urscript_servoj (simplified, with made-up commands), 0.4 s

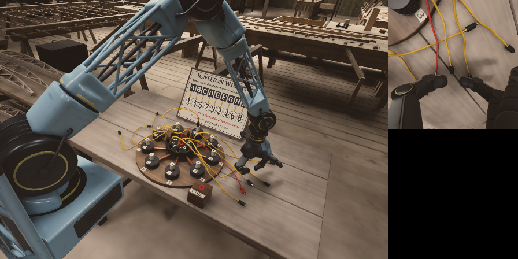R joints 22 49 -14 102 23 27 -10, 645 -381 936, 8 -6 -100, 75 -65 10, 23, tips 0 -24 158, 30 125 157, 0 22 160, -30 125 156. Torso joints 645. Base. Camera -121 -454 1621, 75 35 -56, 46 -88 6
servoj([0.3924, 0.8548, -0.2438, 1.7719, 0.3967, 0.4631, -0.1809])
rq_move(216)
set_thumb([0.000, -0.024, 0.158])
set_index([0.030, 0.125, 0.157])
set_middle([0.000, 0.022, 0.160])
set_ring([-0.030, 0.125, 0.156])
set_torso([0.645])
set_base([0.000, 0.000, 0.0000])

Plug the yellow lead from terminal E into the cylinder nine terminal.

servoj([0.3790, 0.8764, -0.2539, 1.7691, 0.4086, 0.4453, -0.1476])
set_thumb([0.000, -0.024, 0.157])
set_middle([0.000, 0.023, 0.160])
set_ring([-0.030, 0.126, 0.156])
